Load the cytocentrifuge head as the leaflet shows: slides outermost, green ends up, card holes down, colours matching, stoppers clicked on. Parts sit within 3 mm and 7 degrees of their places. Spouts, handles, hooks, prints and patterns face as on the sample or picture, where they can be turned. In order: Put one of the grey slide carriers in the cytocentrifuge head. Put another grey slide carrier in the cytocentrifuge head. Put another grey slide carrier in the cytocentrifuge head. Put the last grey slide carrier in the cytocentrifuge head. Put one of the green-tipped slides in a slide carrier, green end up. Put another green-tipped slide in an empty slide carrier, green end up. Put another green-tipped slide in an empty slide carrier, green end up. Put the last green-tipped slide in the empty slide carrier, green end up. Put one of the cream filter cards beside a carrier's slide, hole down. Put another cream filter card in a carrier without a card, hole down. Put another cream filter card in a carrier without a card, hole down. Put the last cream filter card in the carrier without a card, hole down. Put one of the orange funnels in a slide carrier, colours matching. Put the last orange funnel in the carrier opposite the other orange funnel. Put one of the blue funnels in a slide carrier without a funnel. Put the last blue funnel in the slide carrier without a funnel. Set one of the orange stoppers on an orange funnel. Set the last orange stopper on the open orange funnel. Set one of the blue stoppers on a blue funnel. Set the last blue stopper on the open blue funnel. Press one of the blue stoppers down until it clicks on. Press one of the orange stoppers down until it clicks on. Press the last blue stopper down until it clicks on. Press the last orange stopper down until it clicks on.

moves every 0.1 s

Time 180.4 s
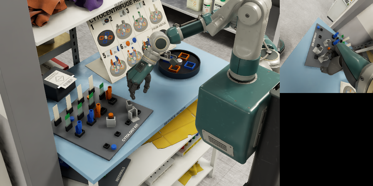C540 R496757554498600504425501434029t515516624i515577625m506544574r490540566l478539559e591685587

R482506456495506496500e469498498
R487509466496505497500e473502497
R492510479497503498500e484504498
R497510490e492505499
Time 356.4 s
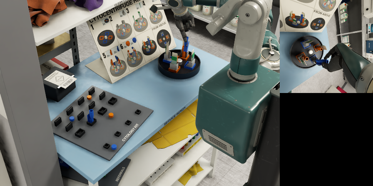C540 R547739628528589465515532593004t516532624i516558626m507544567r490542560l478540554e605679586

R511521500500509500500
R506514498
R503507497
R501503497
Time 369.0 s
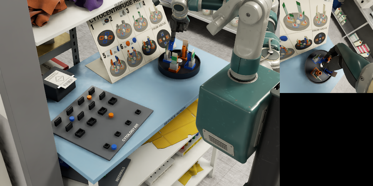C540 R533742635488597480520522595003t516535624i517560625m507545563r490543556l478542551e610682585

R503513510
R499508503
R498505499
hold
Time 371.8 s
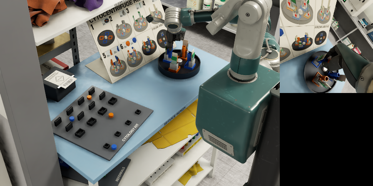C540 R531754635498600497524504597003t516535624i517560625m507545563r490543556l478542551e604686586

R500505497
R501506499
R501506499
R500506499
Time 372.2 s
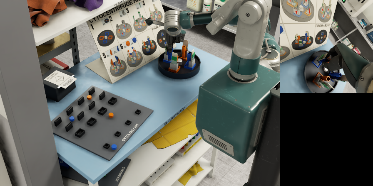C540 R531756635498600498524503597003t516535624i517560625m507545563r490543556l478542551e604687586

R500504498
R500502498
hold
hold
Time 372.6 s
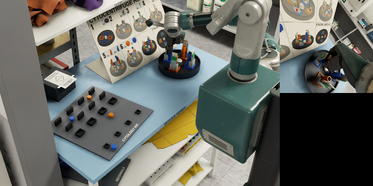C540 R531757634498600498524503597003t516535624i517560625m507545563r490543556l478542551e604687586

Rt502509497i500492498
Rt501504499i500497499
Rt500499500i501500500
Ri501501500
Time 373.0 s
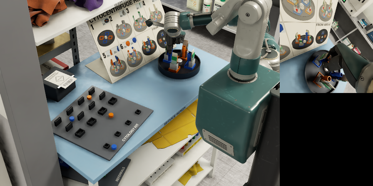C540 R531757634498600498524503597004t516534624i516561625m507545563r490543556l478542551e604687586

Rt500498500i500501500
Rt500498500i500502500
Rt500495500i500504500m500500501r500500501
Rt499492500i499507500m500499505r500497503l500500503
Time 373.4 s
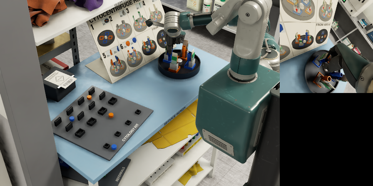C540 R531757634498600498524503597008t516531625i517564625m507545563r490543556l478542551e604687586

Ri499505500m500499506r500498506l501498505
Ri499503500m499500506r500499504l501498506
Rt500498500m499500506r500500503
Rm500500502r500500502
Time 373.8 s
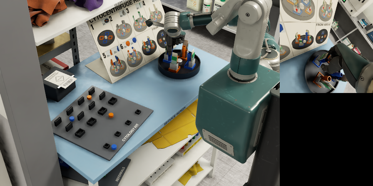C540 R531757634498600498524503597017t515524625i516569625m506544571r490540562l479540557e604687586

Rm500500502r500500502l500500502
R500498499m500500502r500500502
R500496499r500500502
R500487499m500500502r500500502l501499501
R500476498r500500502
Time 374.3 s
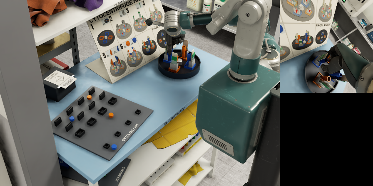C540 R531756635498600498524503597017t515524625i516570625m506543574r490540565l478540559e604687586

R498462495500499500500
R495454490500498500500e504485499
R486456478500496500500e497484500
R477465465500494500500e492485500
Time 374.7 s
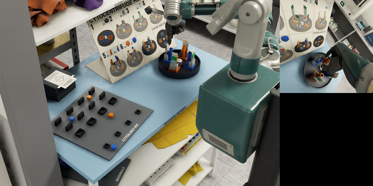C540 R529740631498600498522503598017t515524625i516570625m506543574r490540566l479539560e605681586

R469482455501492499500
R466497451501492499500
R465508450500492500500
R466514450500493500500
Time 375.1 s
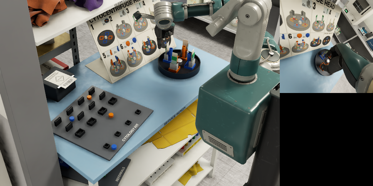C540 R516737613499600499511501599017t515524625i516570625m506543574r490540566l479539560e597679587

R467516450500493500500e470505501
R467517450500492500500e466502499
R467517450500492501500
R467518450500492500500
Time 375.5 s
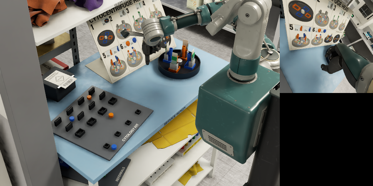C540 R503744593499600499501501600017t515524625i516570625m506543574r490540566l479539560e584681586

R467517450500492500500
R467517451500492500500e458510491
R467518451500492501500e458509489
R467517451500492501500e458508486
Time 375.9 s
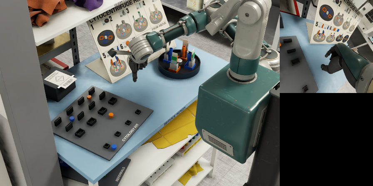C540 R489750574499600499490501599017t515524625i516570625m506543574r490540566l479539560e567685583

R467518450500492500500
R468518450500493500500
R468519452500493500500
R470520454500493501500e462514476
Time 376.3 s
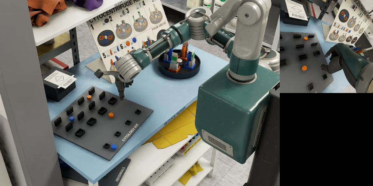C540 R476758555499600499479501598017t515524625i516570625m506543574r490540566l479539560e550691575

R476519462500494501500
R483518472500495501500
R491514486
R497510494500499500500
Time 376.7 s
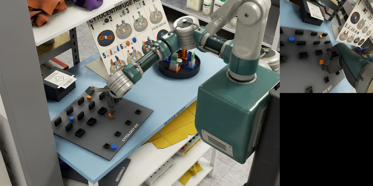C540 R469765543499600499473501596017t515524625i516570625m506543574r490540566l479539560e540695568

R500506499
R500504499
hold
hold
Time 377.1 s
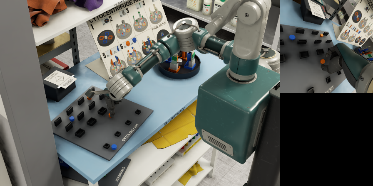C540 R468767543499600499473501596017t515524625i516570625m506543574r490540566l479539560e540696568

hold
R500506499t500505500i500496500
R500512499t500506500i500495500
R501513499
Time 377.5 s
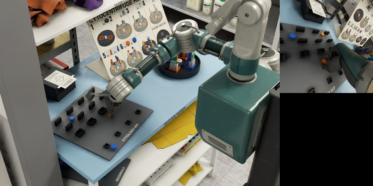C540 R468770543499600499473501596011t515528625i516566625m506543574r490540566l479539560e540698568

R501508499t500505500i500495500
R500503499t500504500i500495500
Rt500505500i500495500
R500500498t500502499i500498499
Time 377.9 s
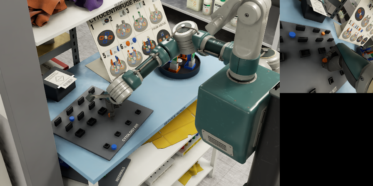C540 R468772543499600499473501596006t515532625i515562626m506543574r490540566l479539560e540699567

Rt501506498i501494498m500500499r500500499l500500499
Rt501509497i501491497m500500497r500500497l500500497
Rl501500497
Rm500500497r500500497
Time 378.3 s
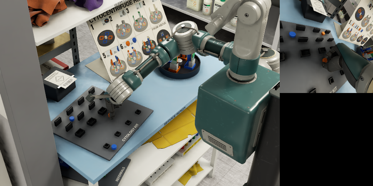C540 R468772543499600499473501596005t515533624i515562625m506544572r490540563l479539557e540699567

R500497499t500508498m500500497r500500497l501501497
R500493499m500500497
R500485499m500500497r500500497l500500498e500489502
R502478501500499500500m500500497r500501497l500500498
